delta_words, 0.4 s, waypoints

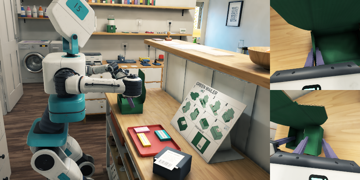R -5 517 1418, 28 81 51, 17 48 -86, 62. L -46 569 1624, 38 92 8, 19 0 -98, 9. Base. Camera 1400, 1 29 96, 100 -3 0

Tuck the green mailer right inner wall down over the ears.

R right 1 down 4 near 3 tipnear 1 close 34 L down 2 tipaway 0 close 9 B500500500
